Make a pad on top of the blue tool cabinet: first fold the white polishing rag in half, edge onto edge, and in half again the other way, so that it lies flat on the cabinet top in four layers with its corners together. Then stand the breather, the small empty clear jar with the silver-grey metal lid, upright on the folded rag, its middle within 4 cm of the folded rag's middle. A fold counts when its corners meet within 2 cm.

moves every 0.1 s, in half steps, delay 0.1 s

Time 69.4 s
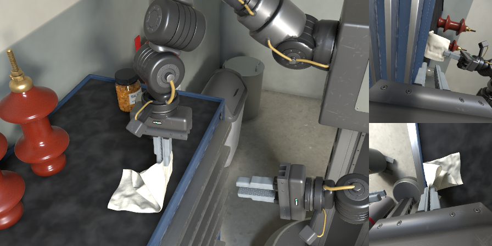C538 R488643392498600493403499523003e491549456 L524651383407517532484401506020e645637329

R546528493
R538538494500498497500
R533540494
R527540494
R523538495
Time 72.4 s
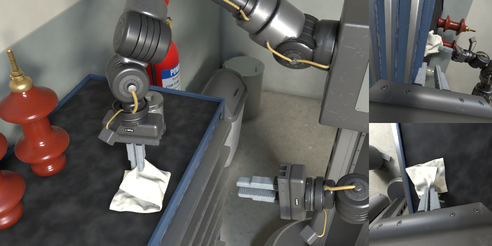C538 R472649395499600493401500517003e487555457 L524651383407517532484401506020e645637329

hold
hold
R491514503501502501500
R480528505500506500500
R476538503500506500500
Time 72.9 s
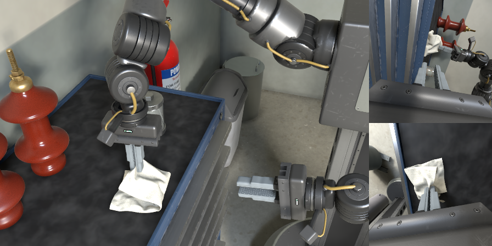C538 R471651396498600494402500518003e487555456 L525651383407517532484401506020e645637329

R477536502500506500500
R484534504
R491528503
R499526501
R501522501
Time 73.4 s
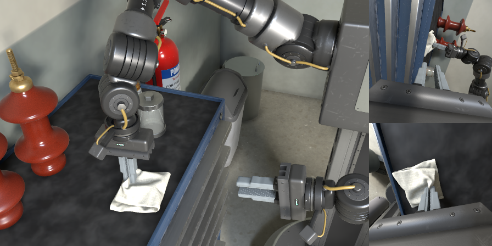C538 R467659396498600494402500522003e483560455 L524651383407517532484401506020e645637329

R503522500
R504518499
R504510499
hold
R500500500
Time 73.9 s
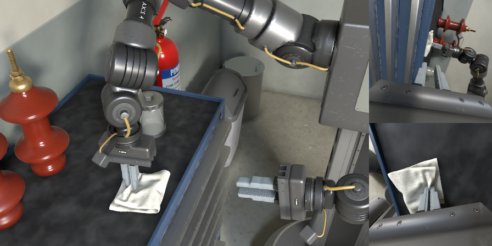C538 R467664396498600494402500522003e482563454 L524651383407517532484401506020e645637329

hold
hold
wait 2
R501488501e498502510
R503480503e501496516
R504482510e504492516
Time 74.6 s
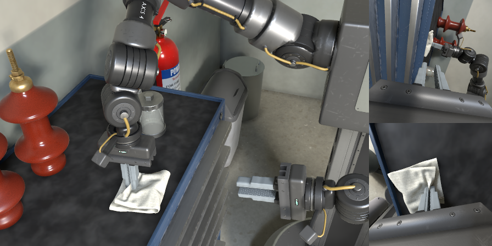C538 R467663396498600494402500522003e482563454 L524651383407517532484401506020e645637329

R504492513
R503504509
R500512503
R497516500
R499512499
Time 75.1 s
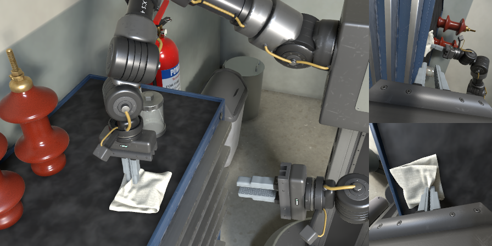C538 R468662398498600494402500522003e482563457 L524651383407517532484401506020e645637329

R501506499
R501502499
hold
hold
R497500500500500500531
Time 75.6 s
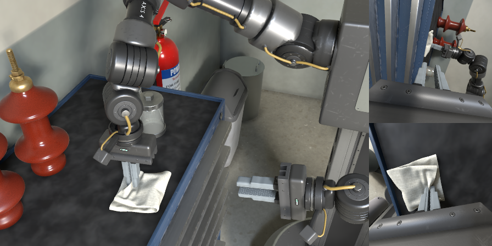C538 R468664398498600494402500522003e481564456 L524651383407517532484401506020e645637329

R496498501
R490498504
R484500504
R486500502
R489500502
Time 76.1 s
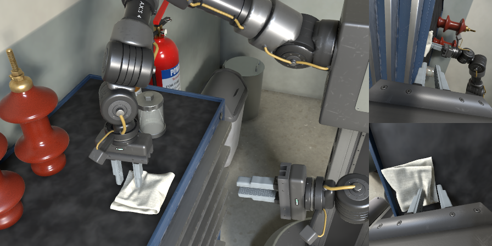C538 R465664399498600494402500522034e481564456 L524651383407517532484401506020e645637329

hold
R497496500
R500476500
R501452501
R504436510
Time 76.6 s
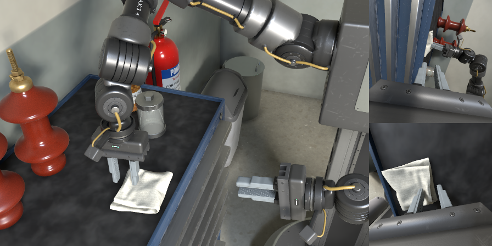C538 R464661399498600494402500522034e482564456 L524651383407517532484401506020e645637329

R505432520
R506438524
R505448523500500500500
R502470514
hold
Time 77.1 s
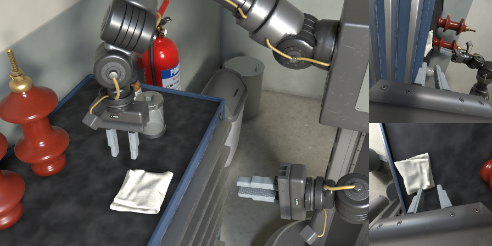C538 R465645404498600493402500522034e486556464 L524651383407517532484401506020e645637329

hold
hold
hold
R504506499501526499503
R507514496501552499500
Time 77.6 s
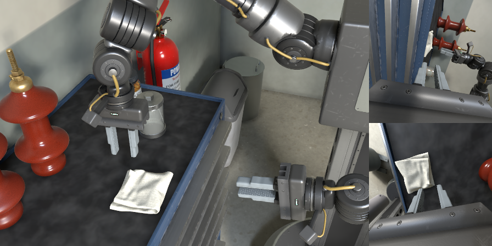C538 R465645404498600494403500523034e487555464 L524651383407517532484401506020e645637329

R507520496503564497500
R507522496503566497500
R507522496503566497500
R509522497503566497500
R510520499503566497500
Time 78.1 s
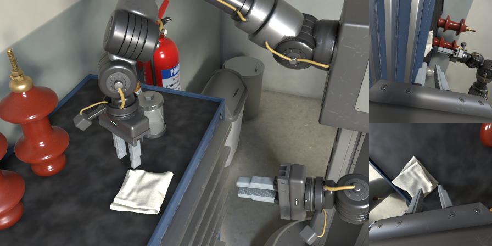C538 R466651403498600497431501572037e485558461 L524651383407517532484401506020e645637329

R510520499503566497500
R510520496503566497500
R507520496501560499500
R506512497501538499500
hold
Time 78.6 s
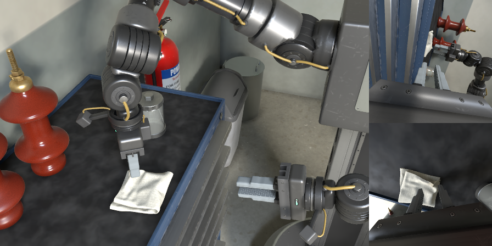C538 R469656402499600500480500598037e482562458 L524651383407517532484401506020e645637329

R501498501500504500500
hold
R500500500
hold
R501510499
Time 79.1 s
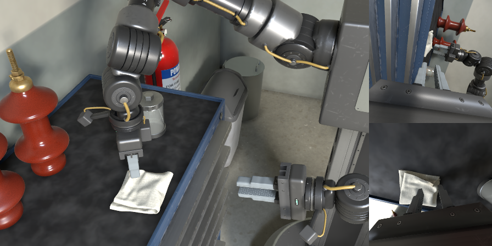C538 R469656402500600500483500599037e482562458 L524651383407517532484401506020e645637329

R501524499
R500534500
R500534500
R501530501
R500522500
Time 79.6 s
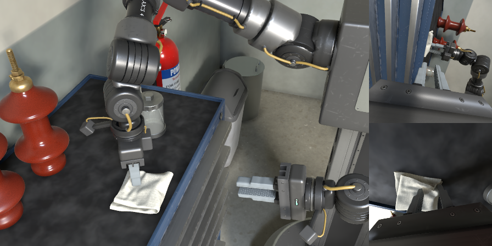C538 R469663402500600501483499599037e481565457 L524651383407517532484401506020e645637329

R500514500499500499497
R500506500500500500496
R500504500500500500490
R500504500500498500503
hold
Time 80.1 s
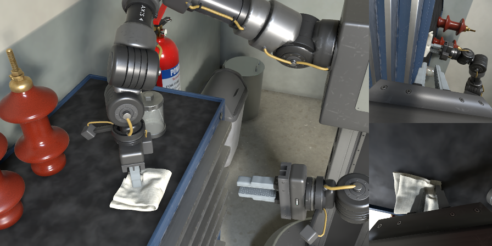C538 R469665402500600500483500599027e480567456 L525651383407517532484401506020e645637329

R500504500
hold
hold
hold
hold
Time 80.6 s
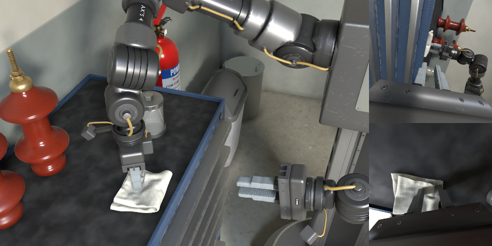C538 R469665402500600500482500598036e480567456 L524651383407517532484401506020e645637329

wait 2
R502504496500502500512
R502502490
hold
R500500497
R500478500
R501454501
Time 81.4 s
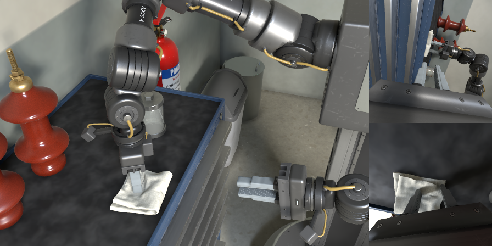C538 R469665400500600500483499599048e480567455 L524651383407517532484401505020e645637329

R500438500
R503442500
R501464499
R500488500
hold
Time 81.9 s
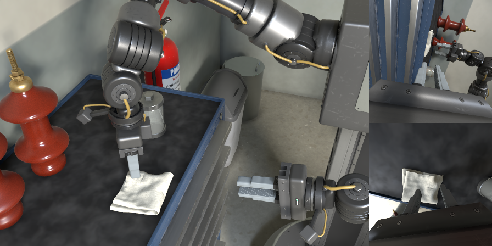C538 R469653400499600500483500599048e483560457 L525651383407517532484401506020e645637329

hold
hold
R506472524498502504540e503496533
R513442549500506508540e515482563
R518418571500510511540e539454579
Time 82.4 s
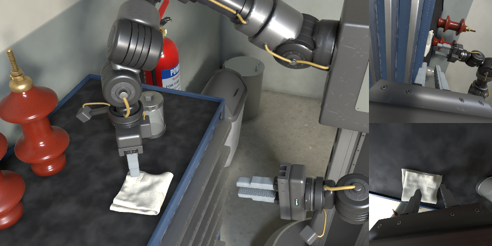C538 R469651402499600500483500599048e484560459 L524651383407517532484401505020e645637329

R520410586500514514540e565428584
R524412598501516516533e573434599
R528428608499518517500e577448603
R527460617501520518500e576466607
R526488621501520518500e569488605
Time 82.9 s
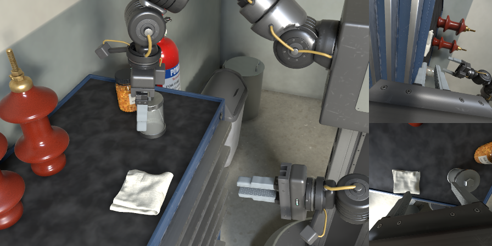C538 R475630424486599500495500600100e498547483 L525651383407517532484401505020e645637329

R524506604501516516500e552506588
R519510578500512511500
R510508543503508506500
hold
hold
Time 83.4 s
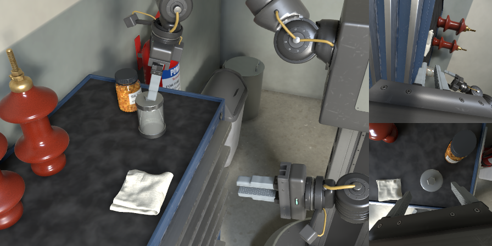C538 R480630447474597502508501600100e510547504 L524651383407517532484401506020e645637329

R500500500500500500500
hold
R501498501
hold
R499504499
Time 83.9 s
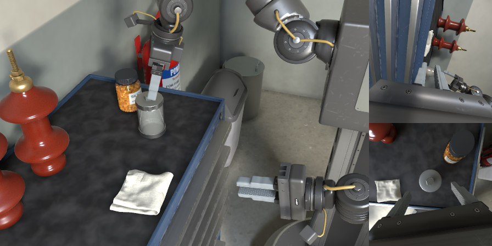C538 R480630447474597502508500600100e510547503 L524651383407517532484401506020e645637329

R493526501
R487552504
R483570505e468524489
R480574505e469520485
R483566502e466526488
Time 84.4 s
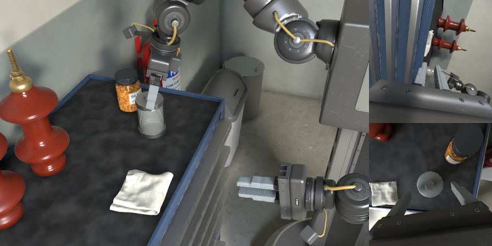C538 R477639448474597502508500600100e505551503 L524651383407517532484401506020e645637329

R487556501e466534493
R489546502
R490536504
R496520501
R499506499
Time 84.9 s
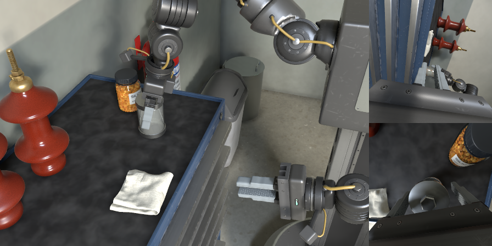C538 R473654448474597502508500600100e498559500 L524651383407517532484401506020e645637329

hold
hold
hold
R501500501500500500494
hold
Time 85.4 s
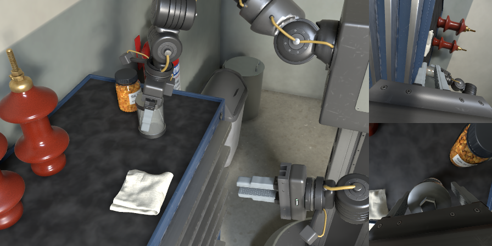C538 R473654448474597502508500600100e497559500 L524651383407517532484401506020e645637329

hold
hold
R500500500500500500494
hold
R500500500500500500494
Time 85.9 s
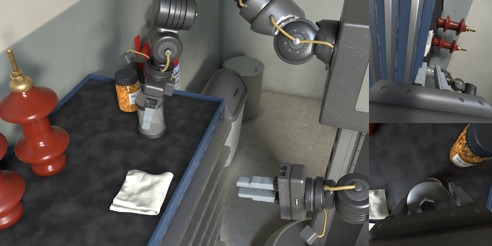C538 R473654448474597502508500600088e497559500 L524651383407517532484401506020e645637329

hold
R500498500500500500494
hold
R500500500500500500494
hold
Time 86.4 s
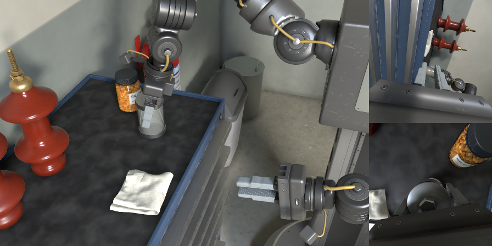C538 R473654448474597502508500600076e497559500 L524651383407517532484401506020e645637329

R501500499500500500494
hold
R500498500500500500494
hold
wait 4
R503498500
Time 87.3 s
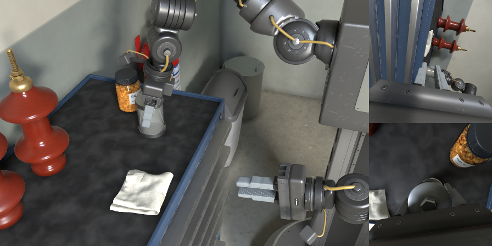C538 R473654448474597502508500600070e497559500 L524651383407517532484401506020e645637329

hold
hold
hold
R502472493500498500500
R501448483500496500500
R500448450500490500500
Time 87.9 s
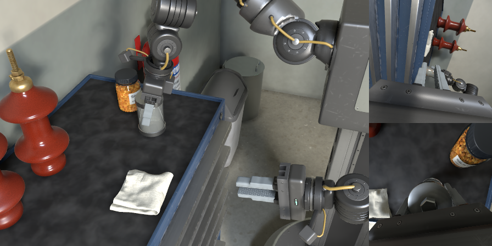C538 R473651447474597502508500600070e498558500 L524651383407517532484401506020e645637329

R500464415500482500500
R498480392500478500500
R495490387500476500500
R495494387499476501500e478482403
R498496390497476500500e485482402
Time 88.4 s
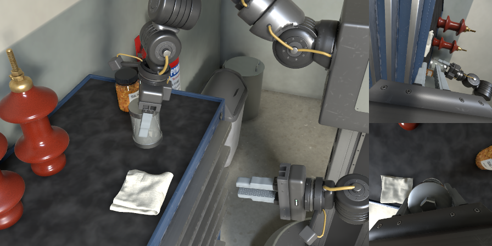C538 R472644424474597498491499600070e494553484 L524651383407517532484401505020e645638329

R499500388497476500500
R498508390499476499500
R496514399500478500500
R497520418499482501500
R500526450499488501500
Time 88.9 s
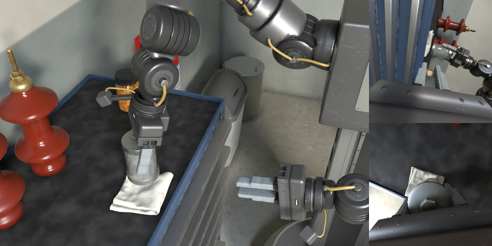C538 R472647397476597494471499596070e491550458 L524651383407517532484401505020e645637330

R499530482
R499524499
R499518501
R501510501
hold
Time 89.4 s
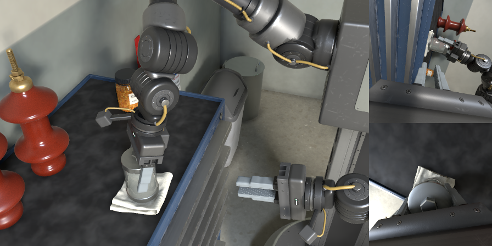C538 R472653393476597492467500595070e489552450 L524651383407517532484401506020e645637329

R501498501
hold
hold
hold
hold
R500500500
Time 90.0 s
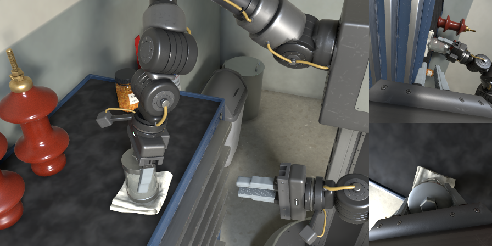C538 R472653393476597492467500595070e488553450 L524651383407517532484401506020e645637330

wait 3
R501502501499500501530
hold
R500500500500500500500
hold
R500500500
